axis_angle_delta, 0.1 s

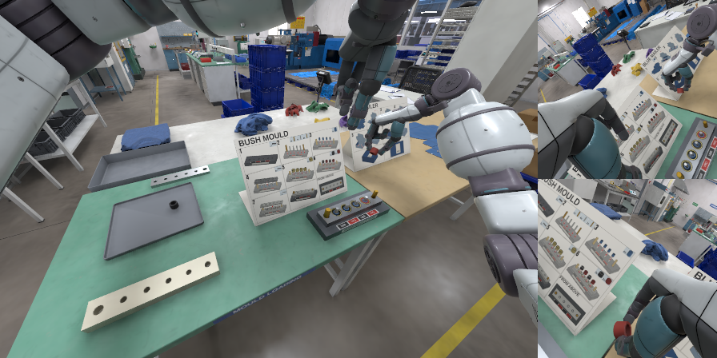R 865 -339 1037, -7 6 -100, 67 74 0, 10, tips 23 37 153, 23 79 155, 9 55 81. L 609 -119 1249, 1 0 -100, -100 -3 -1, 29, tips 21 -24 153, 22 -92 155, 9 -55 93. Base. Head 5 39. Camera 230 8 1374, 77 7 -63, 9 -100 0

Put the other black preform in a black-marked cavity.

right position: -2.2 1.4 -0.7; rotation: -0.66 -0.68 0.31 4.8; gripper: 0.0; thumb: 0.0 1.0 -0.3; index: 0.1 -0.9 -0.2; middle: 0.0 0.0 -0.2
left position: 0.4 5.0 -2.8; rotation: -0.02 0.20 0.98 2.5; gripper: 3.0; thumb: 0.0 0.1 0.0; index: 0.0 0.0 0.0; middle: 0.0 0.1 0.0
base: 0.0 0.0 0.0
